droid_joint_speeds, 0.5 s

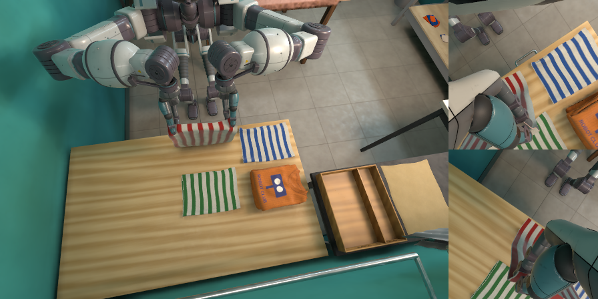R joints 146 40 -84 107 96 -98 -113, 744 -126 1092, 79 -1 -62, -62 -1 -79, 0, tips 19 46 154, 31 61 155, 6 61 154. L joints 144 38 -80 107 94 -100 -111, 745 109 1092, 79 1 -61, 61 0 79, 0, tips 21 -48 154, 30 -65 155, 6 -62 155. Torso joints 265. Base. Camera 1107 -4 1814, -32 8 -94, 16 99 3

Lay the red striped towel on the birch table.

[-0.10, -0.03, -0.03, -0.11, -0.09, 0.07, -0.08, 1.00, 0.000, 0.000, 0.000, 0.000, 0.000, 0.000, 0.000, 0.000, 0.000, -0.09, -0.03, -0.04, -0.12, -0.09, 0.05, -0.10, 1.00, 0.000, 0.000, 0.000, 0.000, 0.000, 0.000, 0.000, 0.000, 0.000, 0.000, 0.000, 0.000, 0.000]
